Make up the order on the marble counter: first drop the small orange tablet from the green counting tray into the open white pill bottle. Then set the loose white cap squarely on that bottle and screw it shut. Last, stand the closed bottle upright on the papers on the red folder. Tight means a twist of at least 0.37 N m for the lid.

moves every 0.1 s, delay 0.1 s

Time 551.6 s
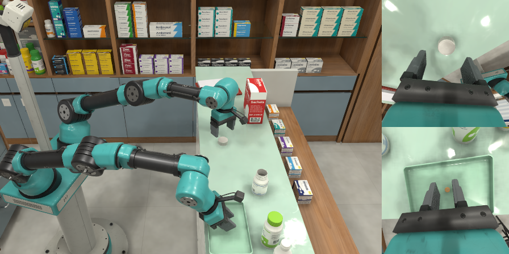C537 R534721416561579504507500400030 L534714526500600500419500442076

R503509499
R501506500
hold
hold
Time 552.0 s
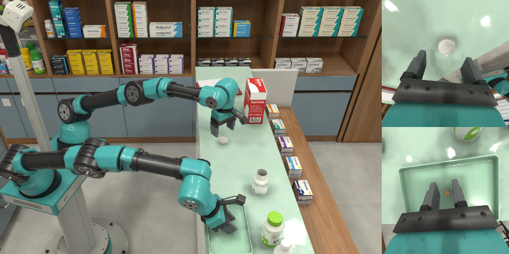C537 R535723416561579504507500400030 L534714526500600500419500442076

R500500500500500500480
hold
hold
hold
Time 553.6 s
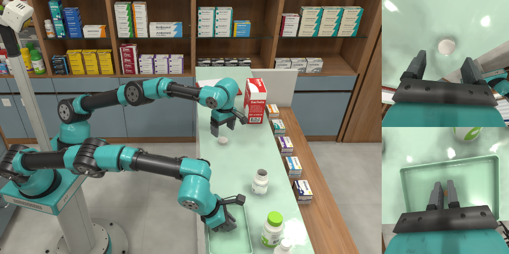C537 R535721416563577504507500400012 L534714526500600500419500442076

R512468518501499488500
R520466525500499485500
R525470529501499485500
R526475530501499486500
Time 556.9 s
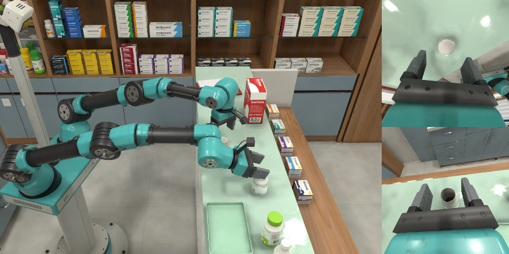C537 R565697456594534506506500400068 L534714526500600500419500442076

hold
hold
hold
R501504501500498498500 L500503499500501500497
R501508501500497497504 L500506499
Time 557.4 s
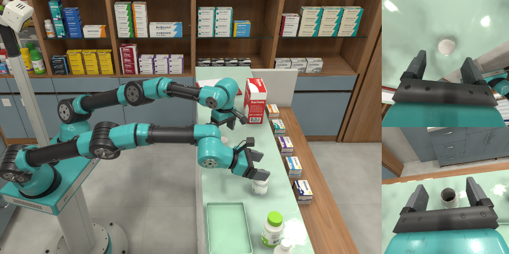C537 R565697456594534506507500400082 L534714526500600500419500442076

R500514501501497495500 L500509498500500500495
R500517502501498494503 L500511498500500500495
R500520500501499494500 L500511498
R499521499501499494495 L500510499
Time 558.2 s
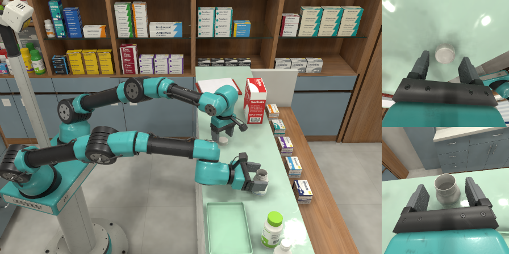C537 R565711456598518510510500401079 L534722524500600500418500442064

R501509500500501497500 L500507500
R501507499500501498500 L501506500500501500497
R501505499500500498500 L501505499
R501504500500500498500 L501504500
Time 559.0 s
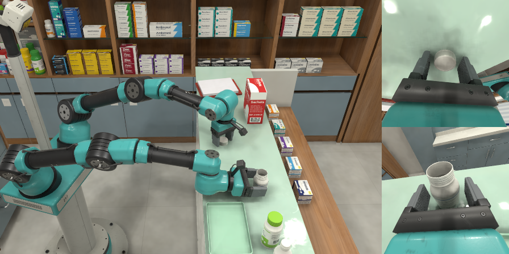C537 R566716456599512508508500400073 L534727524500600500418500443061

hold
R500500500500500500460 L500500500500500500460
R500500500500500500460 L500500500500500500460
R500500500500500500460 L500500500500500500460
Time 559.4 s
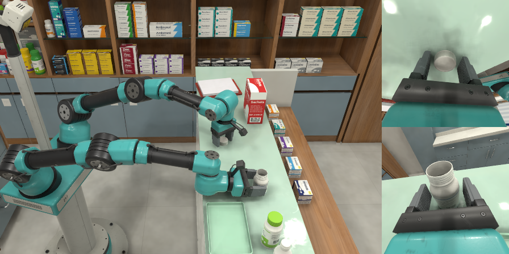C537 R566716456599512508508500400060 L534727524500600500418500443051

R500500500500500500460 L500500500500500500460
R500500500500500500490 L500500500500500500490
R500500500500500500490 L500500500500500500490
R500500500500500500490 L500500500500500500490
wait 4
R497494506500499500500 L499494502
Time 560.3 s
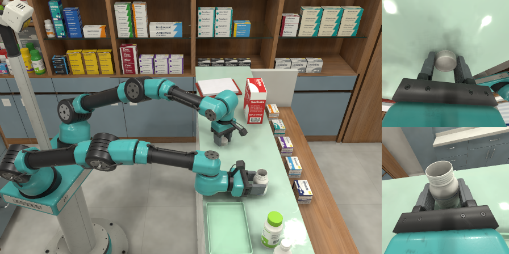C537 R566716456599512508508500400050 L534727524500600500418500443043

R493488514500497500500 L498488504
R488483527500494500500 L497480507500499500500
R486485539500491500500 L497475510
R484486549500488500500 L496470515500498500500
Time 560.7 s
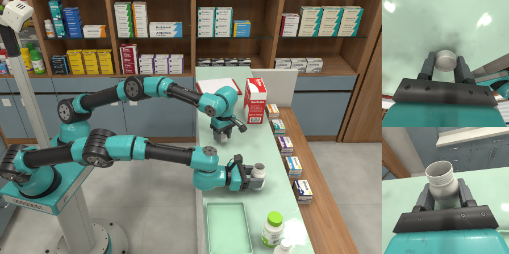C537 R562711465598512514514500401050 L534720526500600500418500442043

R482490554500487501500 L496468520500497500500
R482492558500486500500 L496468525500496500500
R482496558500486500500 L496471526500496500500
R482499559500486500500 L497475525500496500500
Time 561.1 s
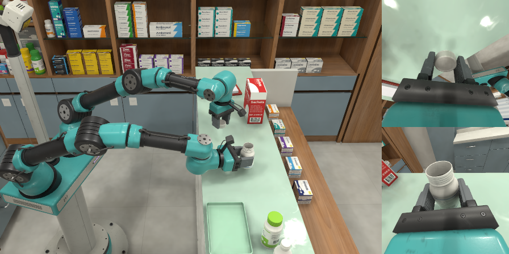C537 R555707488594512532533500405050 L532707535500600500421500439043

R482501559500486500500 L498478524500496500500
R482504559500487500500 L498482521500496500500
R481505559500487500500 L498483518500497500500
R482508558500487501500 L498486515500497500500
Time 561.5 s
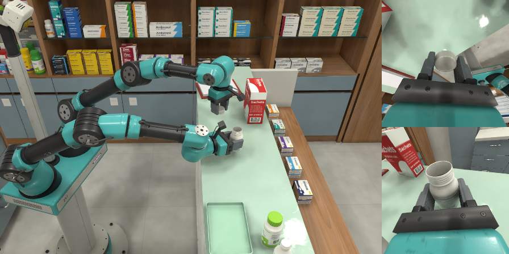C537 R548707510587512548548499412050 L531698544500600500424500435043

R483508555501488501500 L498489513
R485509549501490500500 L499492510501498500500
R487508542500491500500 L500494507
R488508537500492500500 L500497504
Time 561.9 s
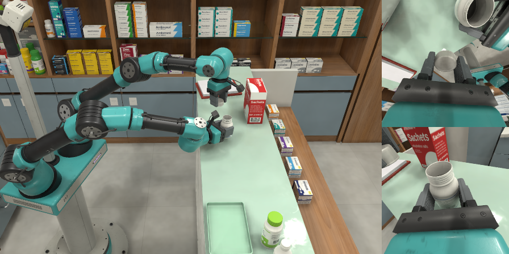C537 R540710534578512562562500422050 L530693550500600500427500432043

R489505533500493500500
R492505525500495500500
R494504520500496500500
R496504512
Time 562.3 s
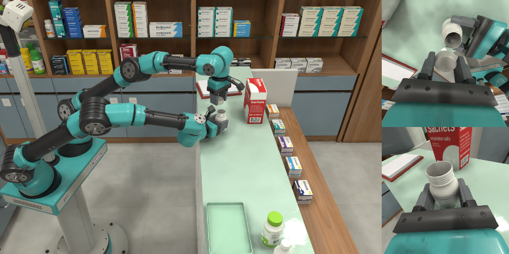C537 R535713549571512570570500429050 L530692551500600500427500432043

R498502506500499500500
R499500502500499500500
hold
hold
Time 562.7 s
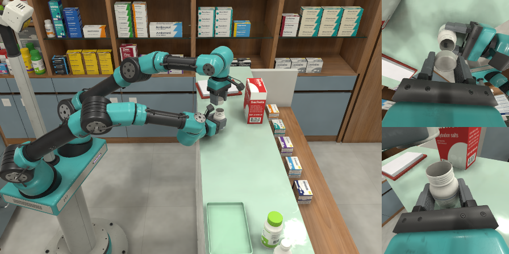C537 R534714552569512571572500430050 L530692551500600500427500432043

L502501498
L503503495
L504507494
L503509495
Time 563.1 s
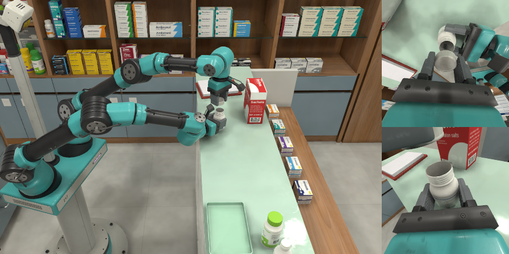C537 R534714551569512571572500430050 L531693550500600500427500432043

L503511497
L501511498
L500511500
L500510500
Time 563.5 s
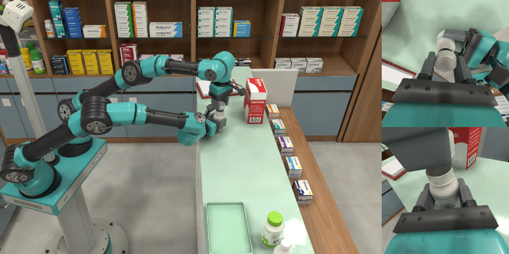C537 R534714551569512571572500430050 L532698548500600501427500432043

L500509500
L500507500
L500506500
L500506500
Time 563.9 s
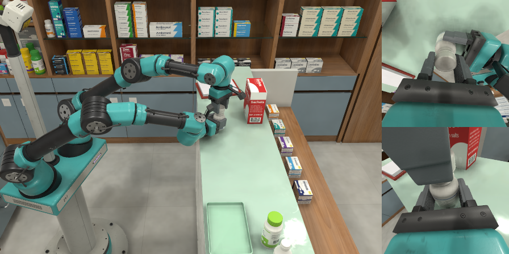C537 R534714551569512571572500430050 L532702549500600500427500432043

L500505500
L500504500
hold
hold
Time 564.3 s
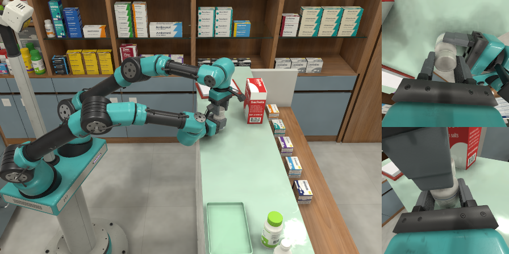C537 R534714551569512571572500430050 L532704549499600500427500432043

hold
L500501499500511499500
L501501500500524499500
L501501500500536500500
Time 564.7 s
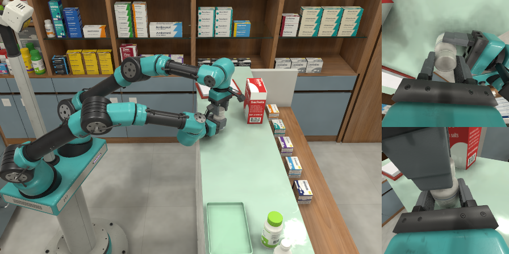C537 R534714551569512571572500430050 L532704549500600500420500440043

L501501500500546500500
L500501499500551499500
L500501499500551499500
L500501499500551500500
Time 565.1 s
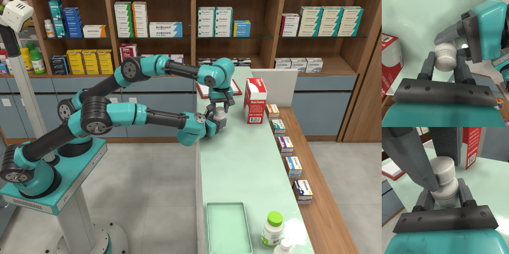C537 R534714551569512571572500430050 L532704549500600500400500504043

L500502499500552500500
L500502499499550500500
L500501499499551500500
L500501500500551499500
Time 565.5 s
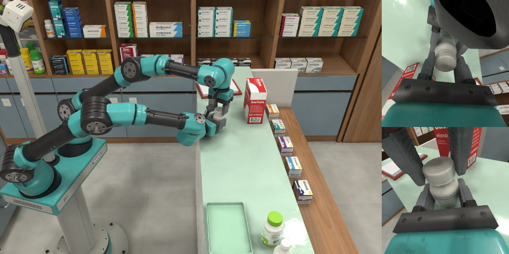C537 R534714551569512571572500430050 L532704548500600500431500572043

L499501500500552499500
L499501499500551500500
L500501499500551500500
L500501500500551500500
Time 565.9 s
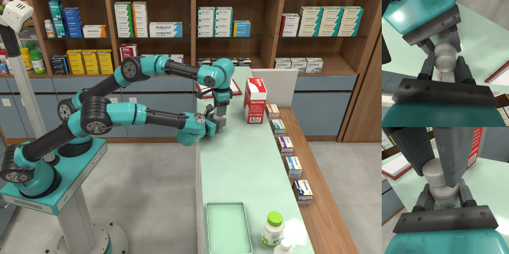C537 R534714552569512571572499430050 L532704548500600500491500600043

L499501500499552500500
L499501500500551500500
L499501500500550500500
L500501500500551500500
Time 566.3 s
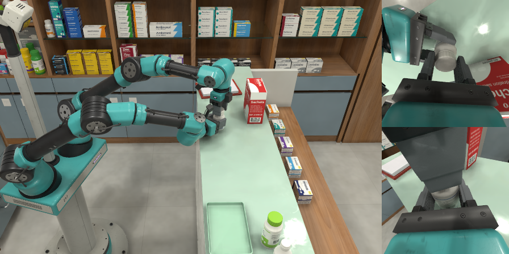C537 R534714552569512571572499430050 L532704548500600500563500578043

L500501501500551500500
L500501501500551500500
L499501501500552500500
L500501501500551500500
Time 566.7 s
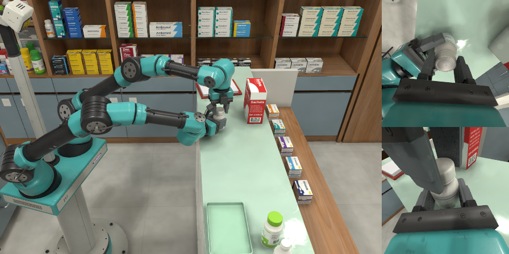C537 R534714552569513571572500430050 L532704548500600500600500503043

L500501501500550500500
L500501501500546500500
L500501501500541499500
L500501501500534500500
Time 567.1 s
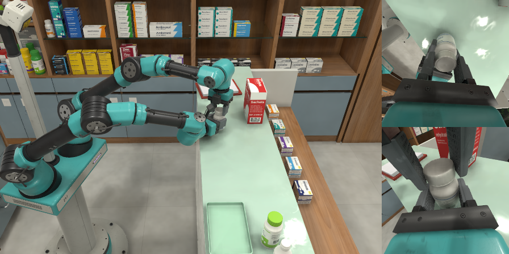C537 R535714552570513570571500429050 L532705548500600500578500438043

L500501501500527500500
L500501500500516500500
hold
L500501500500503500500
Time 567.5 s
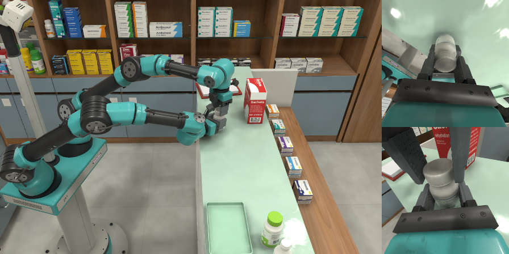C537 R534714551571513570570500429050 L532704548500600500557500418043

hold
R500500501500498500526
hold
hold
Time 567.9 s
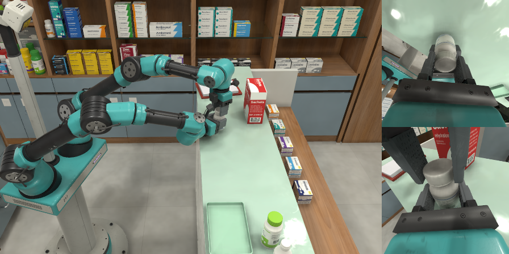C537 R535714552570512570570500429059 L532705548500600500555500416042

hold
hold
hold
R499500499500499500505 L500499501
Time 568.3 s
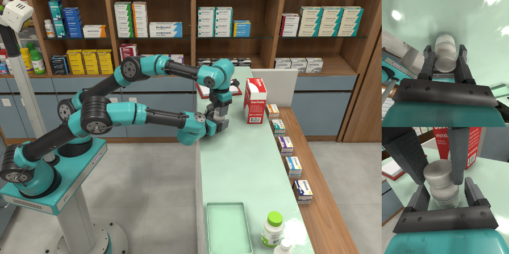C537 R534714552570513571571500430076 L532705548500600500555500416042

R493499494 L502495507
R487498487500500500510 L505490515
R480495479 L507485527500498500500
R475492474 L508483539500496500500
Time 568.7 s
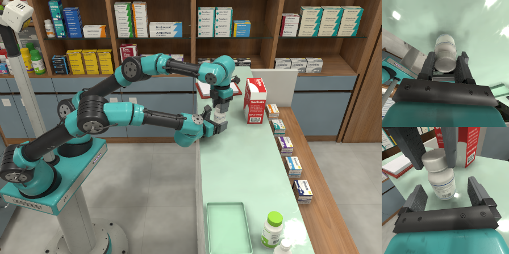C537 R529713546569512571571500430088 L534701555500600500556500417042

R473487473 L506485549500493500500
R473484473 L503491556500489500500
R475483475 L500493560500487500500
R478486478 L500494559501487500500
